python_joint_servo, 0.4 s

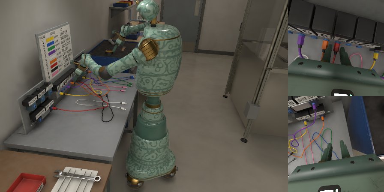R joints 107 87 -107 134 87 -80 75, 410 -363 254, 50 0 -87, 0 -100 1, 26. L joints 59 5 -60 66 52 -91 77, 618 47 108, 49 1 -87, 0 -100 -1, 26. Torso joints 420. Base. Camera -84 1515 827, 9 -88 -47, -99 -13 5
right.servo_j([1.869, 1.516, -1.872, 2.337, 1.520, -1.390, 1.306])
right.gripper.move(0.026)
left.servo_j([1.021, 0.095, -1.047, 1.144, 0.900, -1.586, 1.341])
left.gripper.move(0.026)
torso.move(0.420)
base.move(0.000, 0.000, 0.000)

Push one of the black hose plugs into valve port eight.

right.servo_j([1.869, 1.515, -1.872, 2.336, 1.519, -1.390, 1.307])
left.servo_j([0.959, 0.260, -1.018, 1.589, 1.138, -1.855, 1.366])
